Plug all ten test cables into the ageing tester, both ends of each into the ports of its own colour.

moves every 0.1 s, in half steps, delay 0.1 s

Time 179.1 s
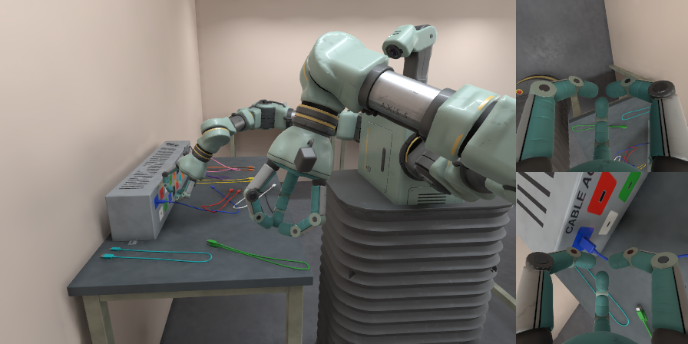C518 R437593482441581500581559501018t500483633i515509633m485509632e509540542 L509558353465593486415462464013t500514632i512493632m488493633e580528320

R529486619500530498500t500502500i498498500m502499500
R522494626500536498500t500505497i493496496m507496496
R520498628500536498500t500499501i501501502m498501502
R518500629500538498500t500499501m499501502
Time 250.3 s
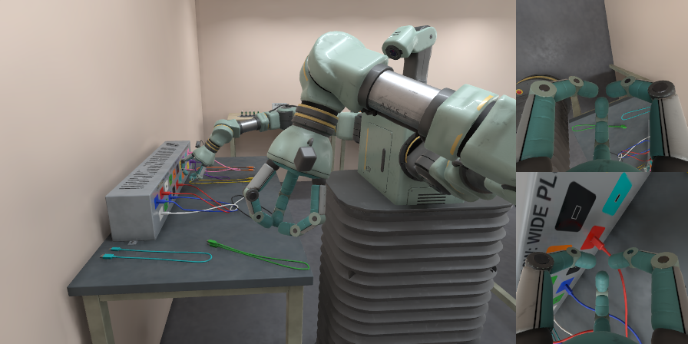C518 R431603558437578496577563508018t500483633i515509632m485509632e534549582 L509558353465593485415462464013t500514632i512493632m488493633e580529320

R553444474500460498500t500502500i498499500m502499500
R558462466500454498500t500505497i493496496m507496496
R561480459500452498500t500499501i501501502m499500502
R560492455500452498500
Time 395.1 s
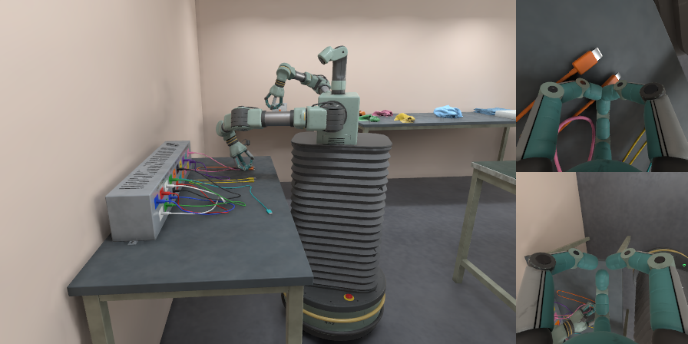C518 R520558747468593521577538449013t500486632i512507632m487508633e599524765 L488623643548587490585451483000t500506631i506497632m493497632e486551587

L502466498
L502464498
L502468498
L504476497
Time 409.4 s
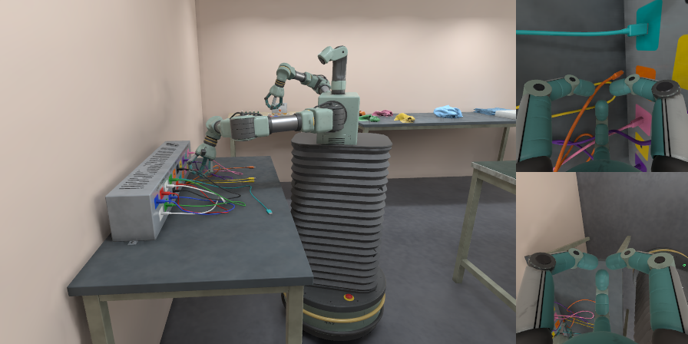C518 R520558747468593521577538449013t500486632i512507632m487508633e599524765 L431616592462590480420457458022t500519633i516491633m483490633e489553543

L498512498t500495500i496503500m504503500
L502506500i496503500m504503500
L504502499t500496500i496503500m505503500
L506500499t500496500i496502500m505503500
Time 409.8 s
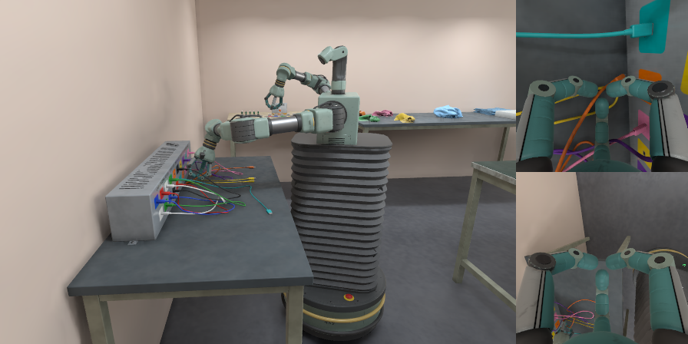C518 R520558747468593521577538449013t500486632i512507632m487508633e599524765 L431618592461590480420456458013t500514633i513493633m487493633e489555543

L506500499t500496500i495502500m505503500
L506500501t500495500i495502500m505503500
Lt500495500i495502500m505503500
Lt500495499i495503499m505503499
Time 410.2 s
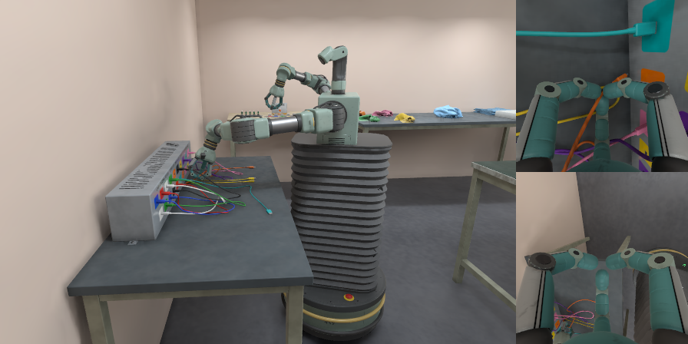C518 R520558747468593521577538449013t500486632i512507632m487508633e599524765 L432618592461590480420456458003t500509634i508495634m492496634e489555543

L504498499t500494499i494503499m506503499
Lt500493498i498501498m502501498
Lt500495496i493504495m507503495
L504496497t500487489i483510485m517509485
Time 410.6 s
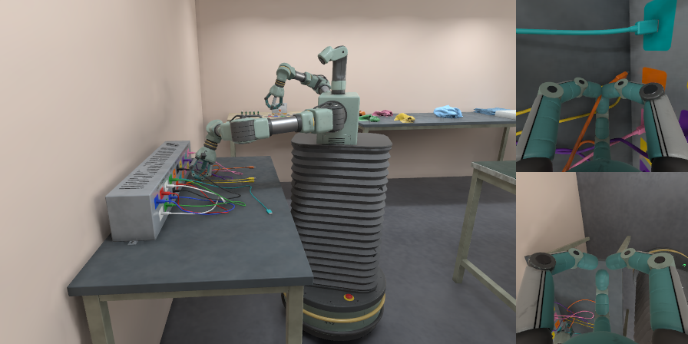C518 R520558747468593521577538449013t500486632i512507632m487508633e599524765 L432618593461590480420456458000t500507635i508495635m493496635e489555543

L512488498t500482483i475514475m525514475
L522476499500498500500t500480482i473515472m527514472
L536468501500490498500e498464500
L551466501502478498500i475514473e497458505
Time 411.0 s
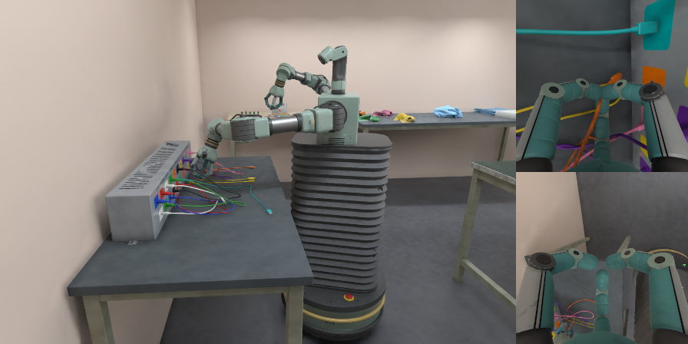C518 R520558747468593521577538449013t500486632i512507632m487508633e599524765 L435615593462590479421456457000t500506633i506497633m494497633e489553542

L561472500501466496500e497460508
L567478501503460495500
L570486498503458495500
L570492498503458495500
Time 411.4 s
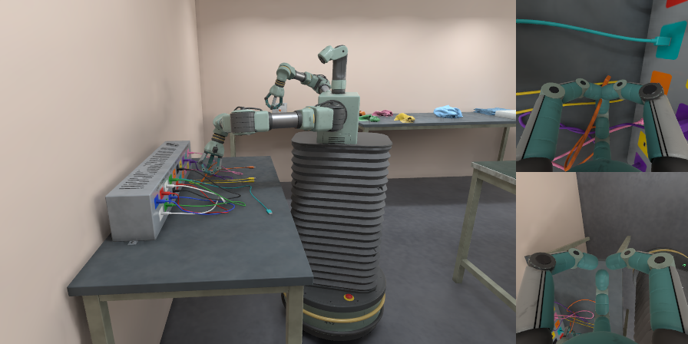C518 R520558747468593521577538449013t500486632i512507632m487508633e599524765 L444612593468591474429458443000t500506633i506497633m494497633e489547543

L570496498503458495500
L572498498505458495500
L572502498505458495500
L570504498505458495500
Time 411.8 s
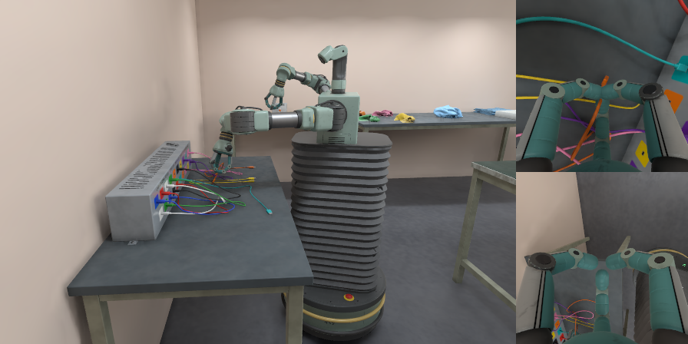C518 R520558747468593521577538449013t500486632i512507632m487508633e599524765 L456611593477592469445462426000t500506633i506497633m494497633e489547543

Re498498498 L564506499505458495500e499508504
L559508500506458497500e499506506
L550510499504468497500e498506502
L540510500502478498500e498508502
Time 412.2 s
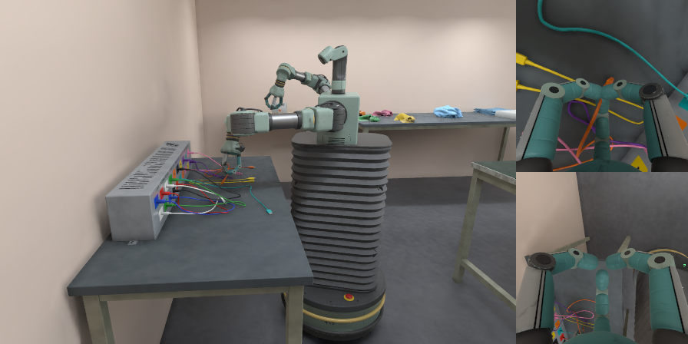C518 R520558747468592521577538449013t500486632i512507632m487508633e599524765 L468613593487594468466465413000t500506633i506497633m494497633e489549543

L526506498
hold
hold
hold
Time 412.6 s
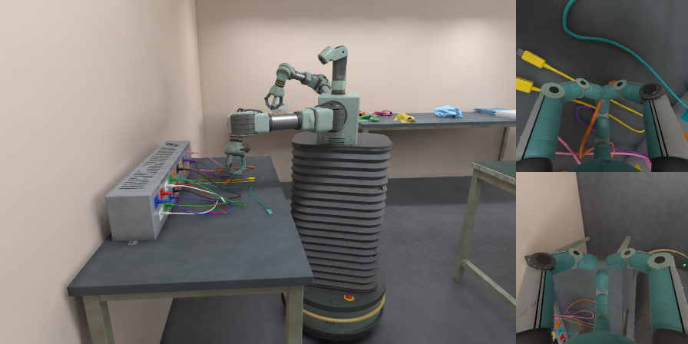C518 R520558747468593521577538449013t500486632i512507632m487508633e599524765 L472614593489594467470465411000t500506633i506497633m494497633e489549543

L501500494496500503500
L500504488491502505500
L501510482485502506500
L501516478483504506500
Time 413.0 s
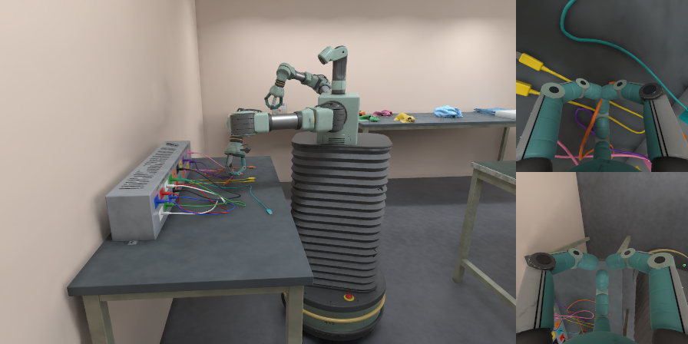C518 R520558747468593521577538449013t500486632i512507632m487508633e599524765 L472615591487592463470461413000t500506633i506497633m494497633e489549544

Re496496499 L502522484483504506500e491492525
L503526490483504506500e491492534
L504526497485502506500e489494540
L504524501488502504500e491498536
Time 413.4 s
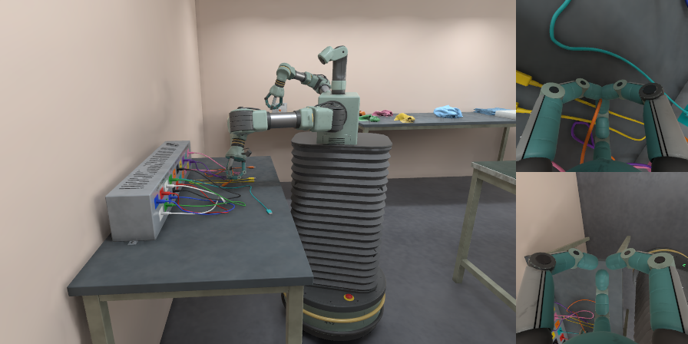C518 R520558747468593521577538449013t500486632i512507632m487508633e599523765 L472619589483587454470451418000t500506633i506497633m494497633e487547549

L503518504e494500527
L502512502m525514473e496498517
L502508500t500488488i482510482m519510482
Lt500501496i497502494m504501494
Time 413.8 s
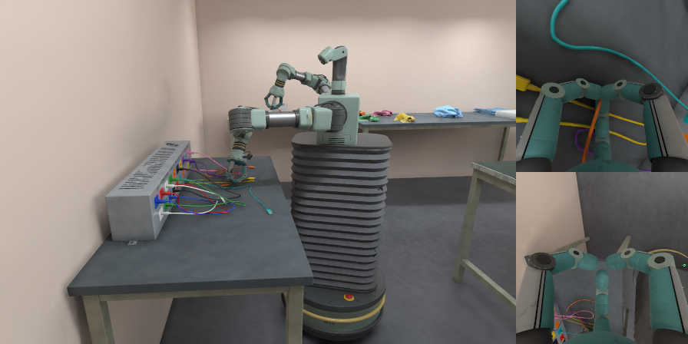C518 R520558747468593521577538449013t500486632i512507632m487508633e599523765 L472622590482586452470449420000t500506633i506497633m494497633e487547552

Lt500511500i508495499m492495499
Lt500513501i510493500m490493500
Lt500513502i511493502m489492502
Lt500505500i507496501
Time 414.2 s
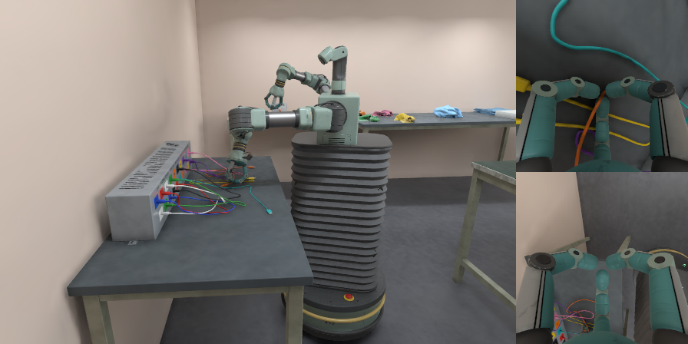C518 R520558747468593521577538449013t500486632i512507632m487508633e599523765 L472623590482586452470449420015t500516633i513493632m487493632e487547552

Lt500500499i502499500m498499500
Li499500500m501501500
hold
hold
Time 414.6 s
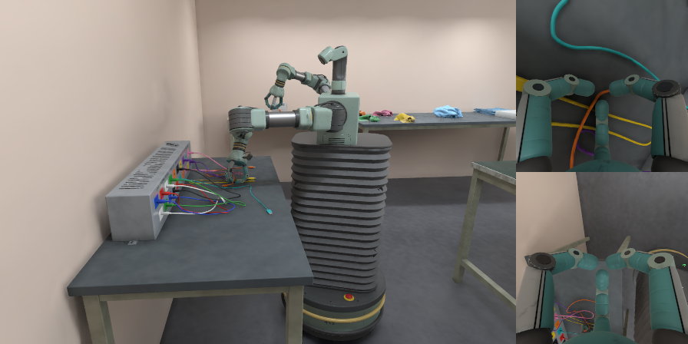C518 R520558747468593521577538449013t500486632i512507632m487508633e599523765 L472623590482586452470449420021t500518632i516491632m484491632e487547552

hold
L502496498
L502488498
L500478498t500496500i497502500m503502500
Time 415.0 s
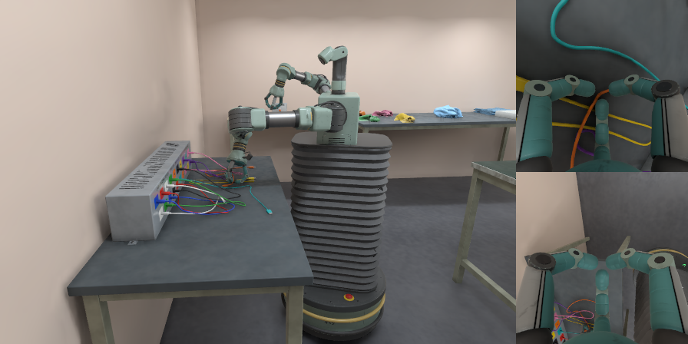C518 R520558747468593521577538449013t500486632i512507632m487508633e599523765 L472622590482586452470449420020t500518632i516491632m485491632e487547552

L493468495t500496498i494504497m506503497
L486462490t500498500i498502500m502501500
L484462488502506500500t500495497i493504495m507504495
L486468488504510499500t500490494i487508490m513508490
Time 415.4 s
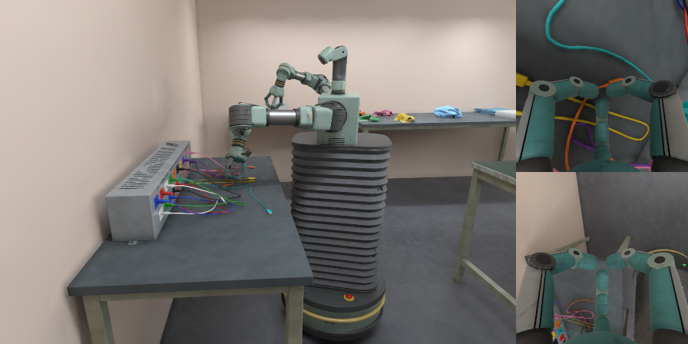C518 R520558747468593521577538449013t500486632i512507632m487508633e599523765 L470617589482586452469449420011t500514631i511493631m489493631e487543551

L493480493504510499500t500499499i498501499m502501499
Lt500504503i505497504m495497504
Lt500505504i506496505
hold
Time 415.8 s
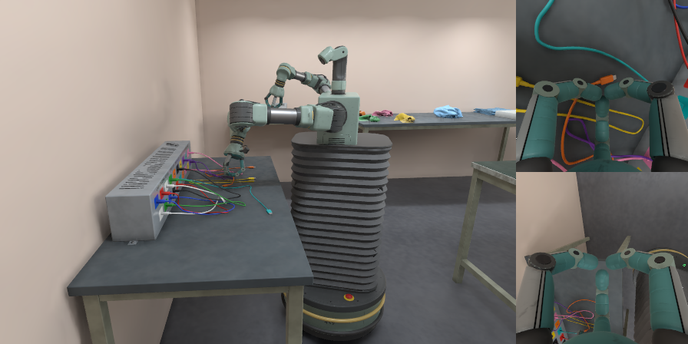C518 R520558747468593521577538449013t500486632i512507632m487508633e599523765 L469614588480587454466450420007t500513631i510495630m491495630e488541548

L502498498
L501498496502502500500m499499501
L499502492502516500500
L494506489500532500500
L492510485500542500500
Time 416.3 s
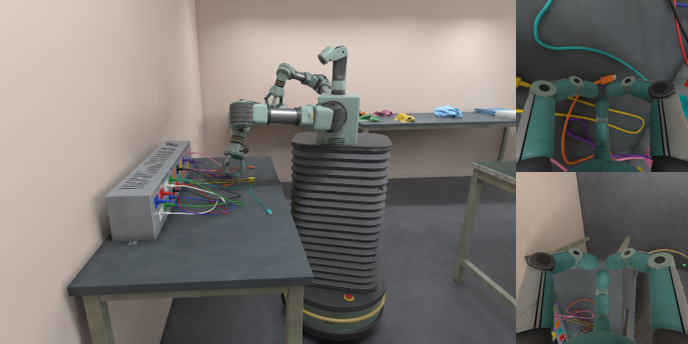C518 R520558747468593521577538449013t500486632i512507632m487508633e599523765 L468615588478587456462451422013t500515632i512493632m488493632e488541547

L492512485500548500500
L492510487500548500500
L494510487500546500500
L495514491500532500500
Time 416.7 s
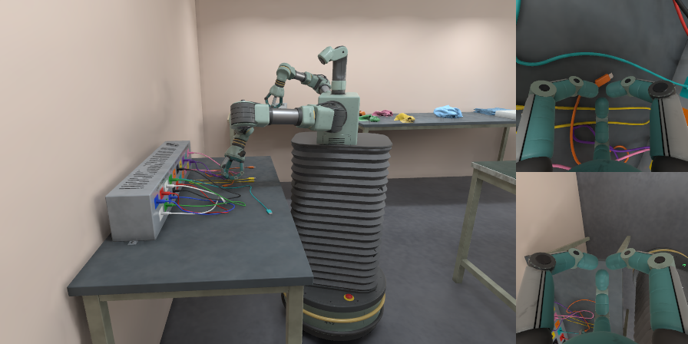C518 R520558747468593521577538449013t500486632i512507632m487508633e599523765 L466617586467587463442451435013t500515632i512493632m487493632e490541541

L499518494
L502524498
L502524498
L502522498
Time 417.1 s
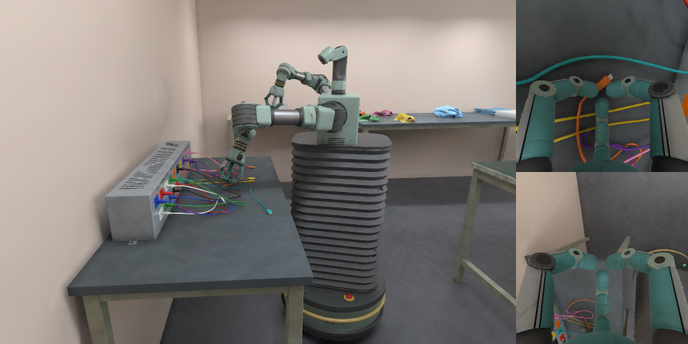C518 R520558747468593521577538449013t500486632i512507632m487508633e599523765 L466621585464587467435451442013t500515632i512493632m487493632e491543540

L502518498t500496500i496502500m503502500
L502512500t500495500m504502500
L502508500i496502500m504503500
L504506501t500496500i496503500m504503500
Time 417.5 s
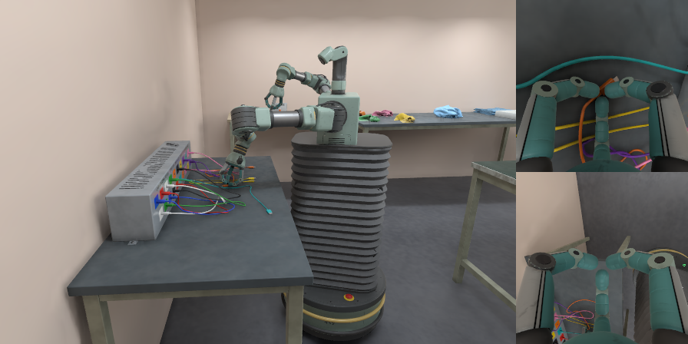C518 R520558747468593521577538449013t500486632i512507632m487508633e599523765 L466624585464587467435451442008t500512632i510494633m489494633e490545540

Lt500496500i496502500m504502500
L504504499t500496500i500499500m505502500
Lt500495500m501499499
Li500499499m500499499
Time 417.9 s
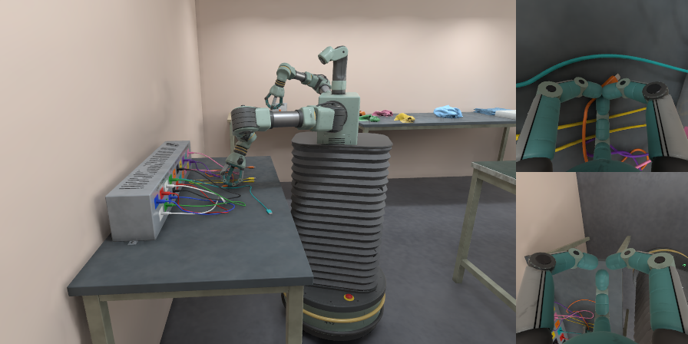C518 R520558747468592521577538449013t500486632i512507632m487508633e599523765 L466624586463587467435451442002t500509633i508496634m492496634e490545540

Lt500495500
L504504497
Lt500495500
L504502497t500499500m501500500
L502498498t500493494i490506492m510506492
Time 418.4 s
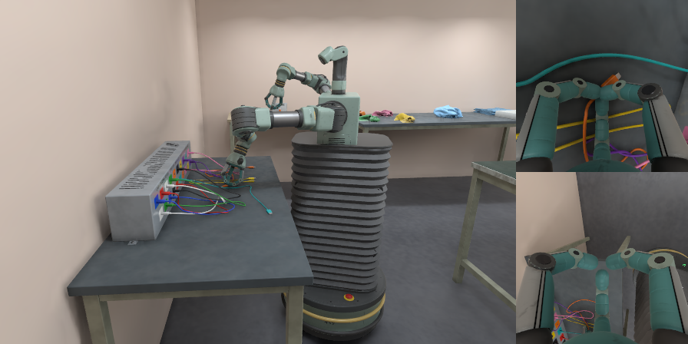C518 R520558747468593521577538449013t500486632i512507632m487508633e599523765 L466624586463587467435451442000t500504633i509495633m491495633e490545540

Lt500487488i481511483m519511483
L501496496t500481483i476514475m524514474
L502494498t500482484i478514477m523514476
L502492498
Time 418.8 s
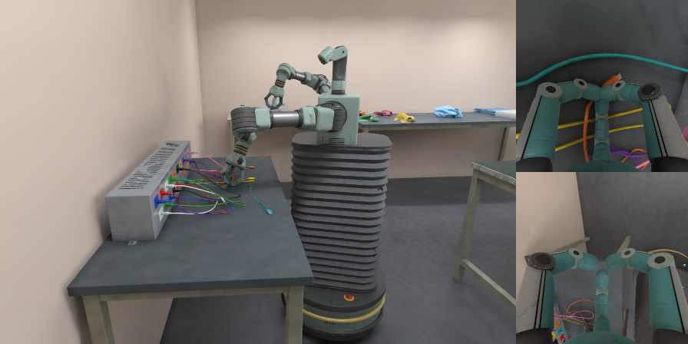C518 R520558747468593521577538449013t500486632i512507632m487508633e599523765 L466624586464587467435451442000t500503632i507495631m493495632e490545540

L502490498m523514475
L502488498
L502482498
L502474500
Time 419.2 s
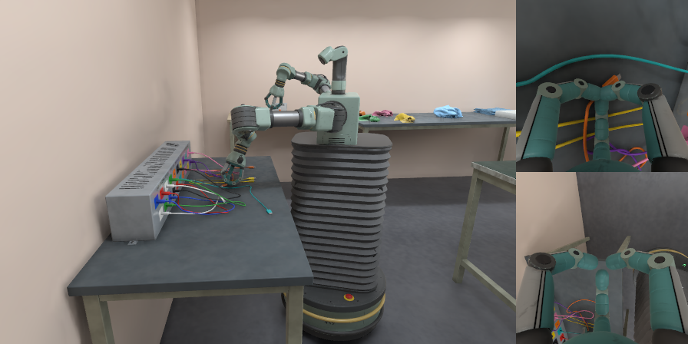C518 R520558747468593521577538449013t500486632i512507632m487508633e599523765 L466622586464587467435451442000t500503632i507495632m493495632e490544540

L502466500
L502464498
L502468498
L502476498
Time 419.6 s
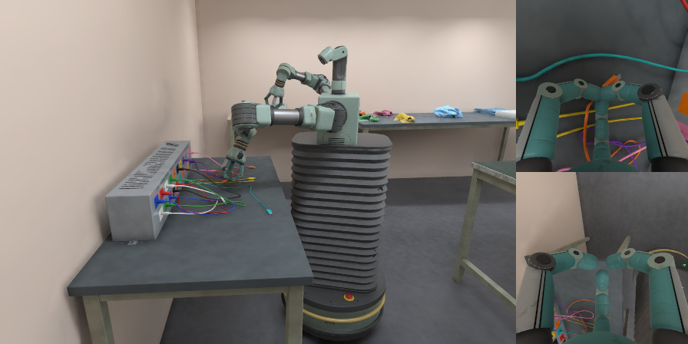C518 R520558747468593521577538449013t500486632i512507632m487508633e599523765 L466617586464587467435451442000t500503632i507495632m493495632e491540539

L502484498
L502492498
hold
hold
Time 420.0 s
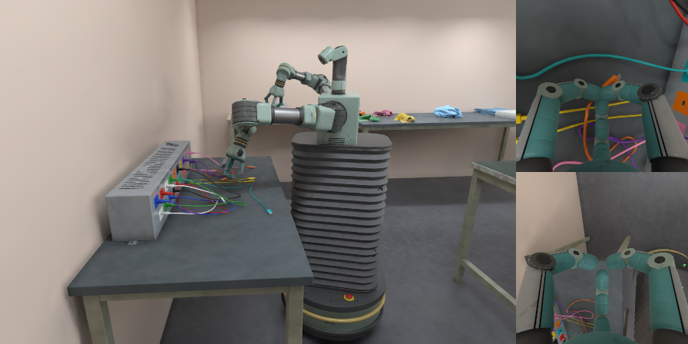C518 R520558747468593521577538449013t500486632i512507632m487508633e599523765 L466615586464587467435451442000t500503632i507495632m493495632e491539539

L498480500500510502500
L493464505500520502500
L475454510499534504500
L455458512499540504500
L433470513499546506500
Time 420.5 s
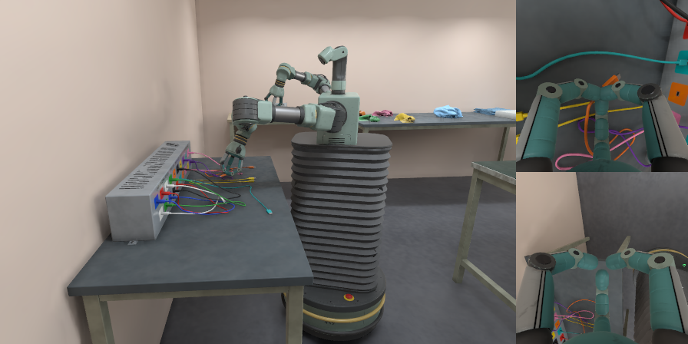C518 R520558747468593521577538449013t500486632i512507632m487508633e599523765 L464610587459586471429450451000t500503632i507495632m493495632e493535537

L417484514499546506500
L411494512499548506500e505506489
L409502513499546506500
L415510510499548506500
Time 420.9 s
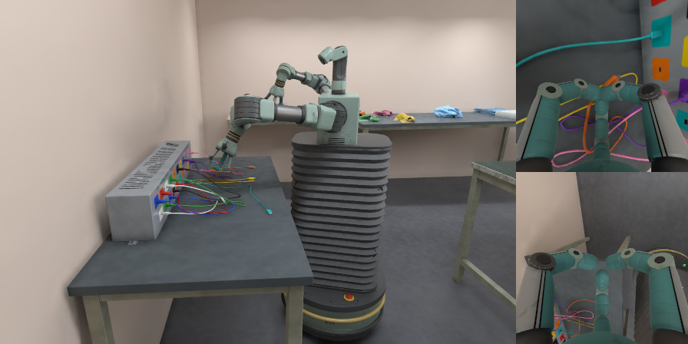C518 R520558747468593521577538449013t500486632i512507632m487508633e599523765 L451607590451585482421447469000t500503632i507495632m493495632e494535535

L420516507501546506500
L426520502501536506500
L430520502503522504500
L441514500
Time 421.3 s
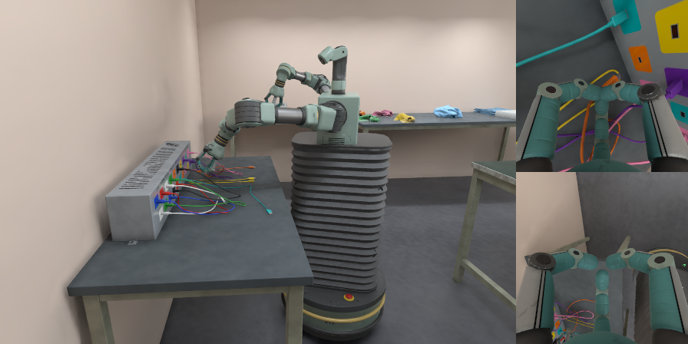C518 R520558747468593521577538449013t500486632i512507632m487508633e599523765 L435610592445583496417445493000t500503632i507495632m493495632e494540532

L454508500500504502500
L474500500
L490498497
hold
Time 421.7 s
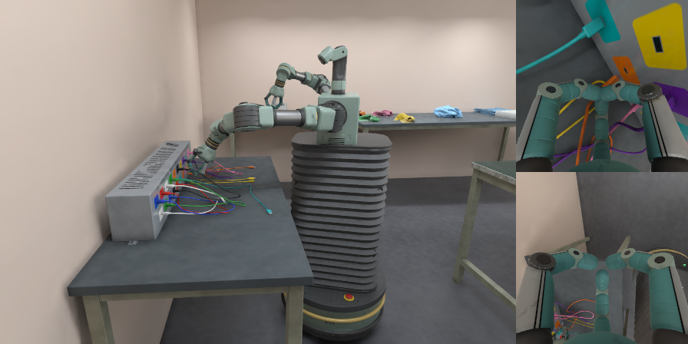C518 R520558747468593521577538449013t500486632i512507632m487508633e599523765 L427612592444583498417444495000t500503632i507495632m493495632e493542534

hold
L502498498
hold
hold
L502498500
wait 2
L498498498
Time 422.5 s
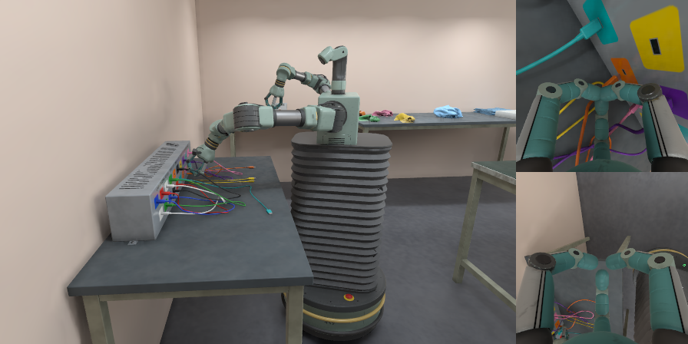C518 R520558747468593521577538449013t500486632i512507632m487508633e599523765 L427612592444583498417444495000t500503632i507495632m493495632e493542534

L494498499
L490498499
L490498501
L492500501
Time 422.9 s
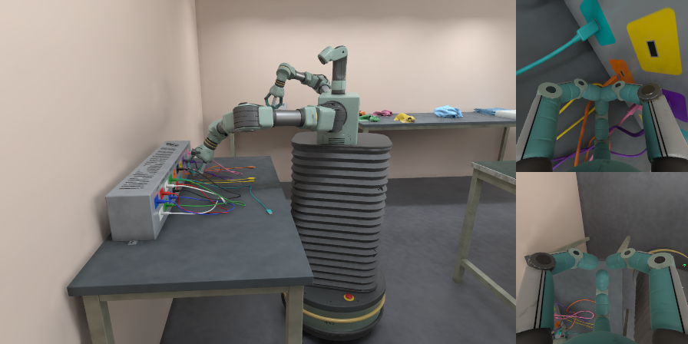C518 R520558747468593521577538449013t500486632i512507632m487508633e599523765 L426612592444583498417444495000t500503632i507495632m493495632e493542535

L494502503
L494504503
L497504505
L494502503
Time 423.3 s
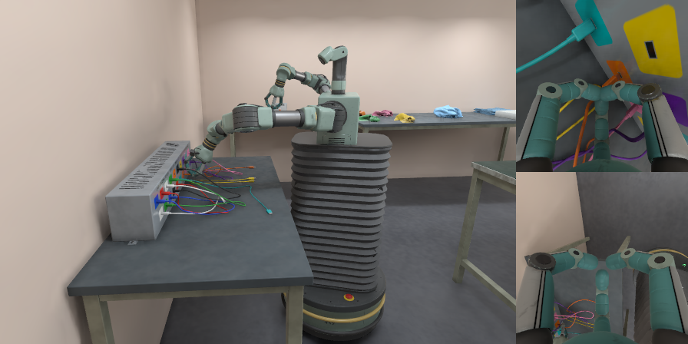C518 R520558747468593521577538449013t500486632i512507632m487508633e599523765 L424613593444583498417444495000t500503632i507495632m493495632e492543536

L494500501
L492496497
L491494495i478514477m524514475
L489492495
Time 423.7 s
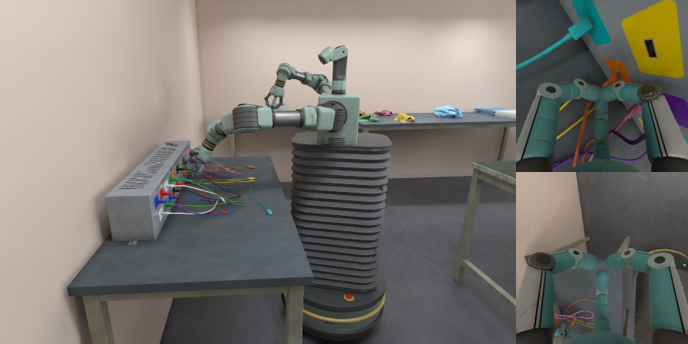C518 R520558747468592521577538449013t500486632i512507632m487508633e599523765 L424613593444583498417444495000t500503632i507495631m493495632e492544537

L487492496
L485494496
L485494494t500483484
hold
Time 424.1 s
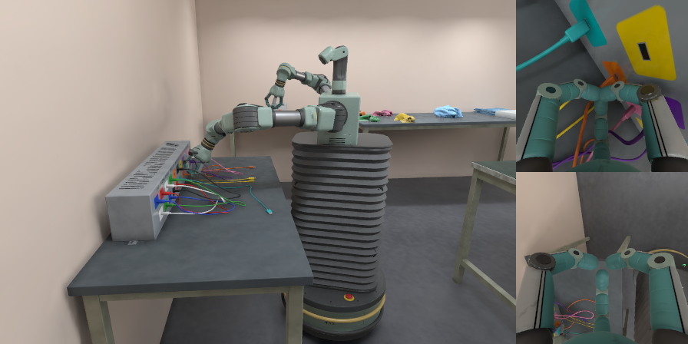C518 R520558747468592521577538449013t500486632i512507632m487508633e599523765 L423613593444583498417444495000t500502632i507494632m493494632e492544537

hold
hold
hold
L487498496501500506500
L485498496499500510500
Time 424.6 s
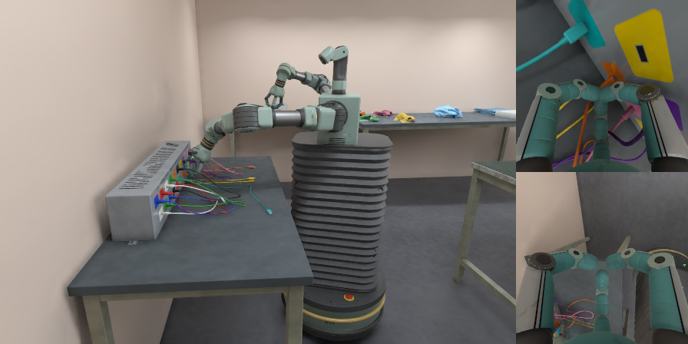C518 R520558747468592521577538449013t500486632i512507632m487508633e599523765 L423613593445583498417445495000t500502632i507494632m493494632e492544537

L481498495500500514500
L477496493500500514500
L472494490500498512500
L470494488t500484485
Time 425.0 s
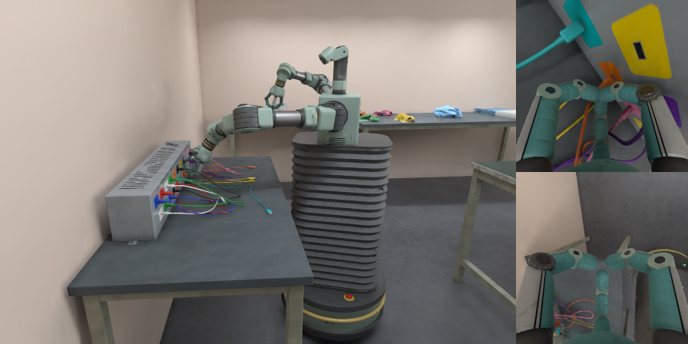C518 R521558747468592521577538449013t500486632i512507632m487508633e599523765 L422612594439579498421439496000t500502632i507494631m493494632e492545537

L475498491i477516477m524516475
L477500495
L485500496
L493500495
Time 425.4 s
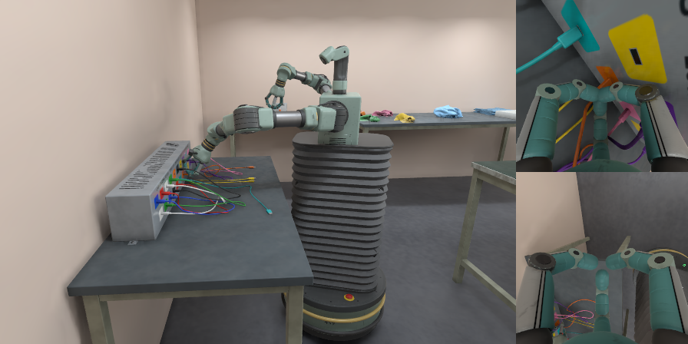C518 R521558747468592521577538449013t500486632i512507632m487508633e599523765 L421612593438579498422438495000t500501631i507493631m493493632e492545537

L501500496e502492498
L506500497
L504498497
L502496498500500502500t500484484
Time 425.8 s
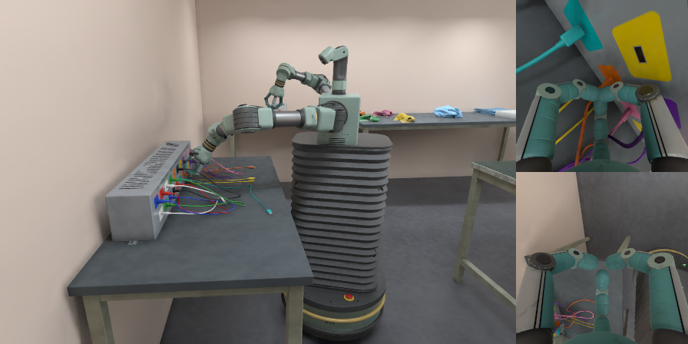C518 R520558747468593521577538449013t500486632i512507632m487508633e599523765 L422613593438578498422438495000t500501632i507494632m493494632e492544536

Li477516476
hold
hold
L502498498
